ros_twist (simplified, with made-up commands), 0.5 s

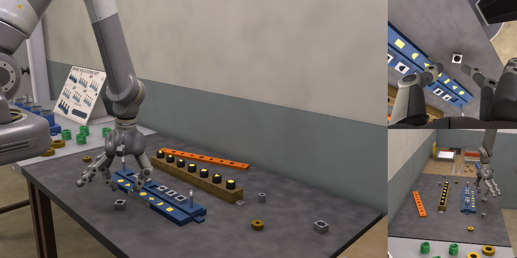R 358 -79 923, -4 5 -100, -69 72 6, 42, tips 0 -33 176, 30 123 159, 0 32 178, -30 125 157. Camera -182 -915 1382, 67 69 -29, 71 -70 0

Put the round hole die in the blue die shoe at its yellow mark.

twist: {linear: {x: -0.028, y: 0.010, z: -0.027}, angular: {x: 0.02, y: 0.01, z: -0.18}}
gripper: {position: 0.042}
thumb: {thumb_x: 0.000, thumb_y: 0.000, thumb_z: 0.000}
index: {index_x: 0.000, index_y: 0.000, index_z: 0.000}
middle: {middle_x: 0.000, middle_y: 0.000, middle_z: 0.000}
ring: {ring_x: 0.000, ring_y: 0.000, ring_z: 0.000}
